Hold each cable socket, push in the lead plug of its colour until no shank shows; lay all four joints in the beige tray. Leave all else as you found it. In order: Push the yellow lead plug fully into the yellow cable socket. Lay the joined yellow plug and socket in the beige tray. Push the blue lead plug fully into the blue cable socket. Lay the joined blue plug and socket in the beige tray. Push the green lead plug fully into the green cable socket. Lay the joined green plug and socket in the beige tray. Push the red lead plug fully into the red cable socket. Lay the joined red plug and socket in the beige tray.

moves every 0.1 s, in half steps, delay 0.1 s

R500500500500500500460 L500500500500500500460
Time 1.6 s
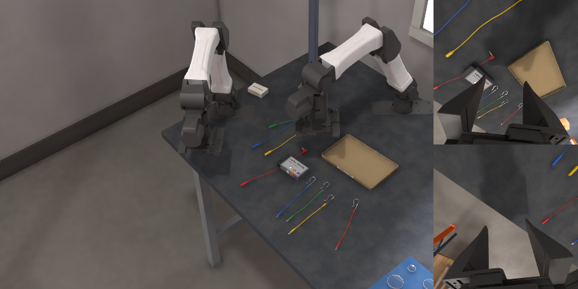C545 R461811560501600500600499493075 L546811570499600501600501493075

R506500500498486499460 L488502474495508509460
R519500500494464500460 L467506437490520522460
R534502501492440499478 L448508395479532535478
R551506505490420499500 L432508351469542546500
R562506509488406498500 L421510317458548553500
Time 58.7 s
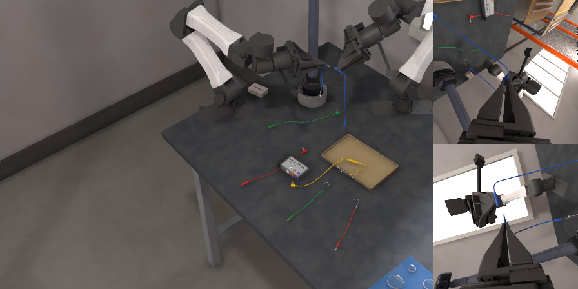C545 R555761601597501526500600496003 L562765589412547494459418460006

R502476494494502494500 L485512501504502499500
R503476492494504494500 L475520506508502496500
R501476490494506494500 L469524508510504495500
L469524508512504496500
L477518505
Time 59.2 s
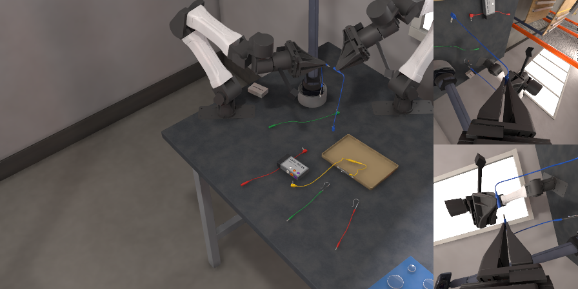C545 R555761600597501526500600496003 L560766590413548497457420459006

hold
hold
hold
hold
hold
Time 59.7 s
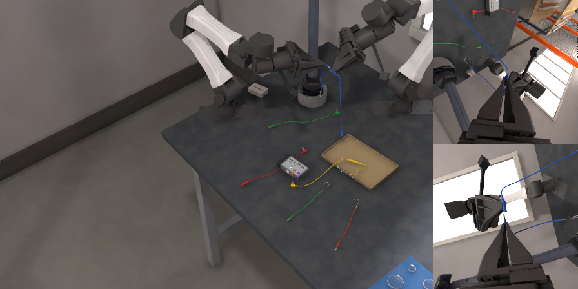C545 R555761600597501524500600496003 L558767590413549499456421457006

hold
hold
R501478496
hold
hold
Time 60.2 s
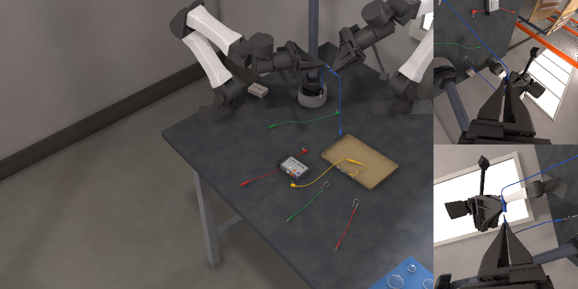C545 R555761600597501524500600496003 L558767590413549499456421457006

hold
hold
hold
hold
hold
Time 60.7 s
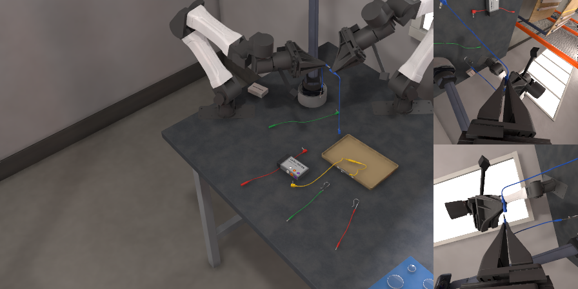C545 R555761600597501524500600496003 L558767590413549499456421457006

hold
hold
hold
hold
hold
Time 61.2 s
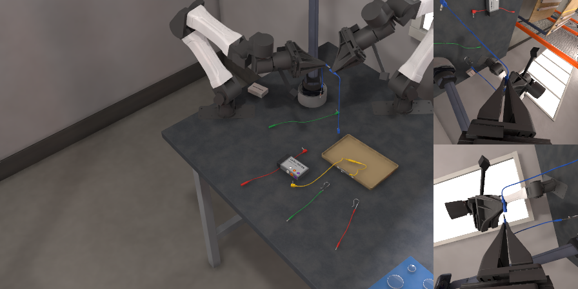C545 R555761600597501524500600496003 L558767590413549499456421457006

hold
hold
hold
hold
hold
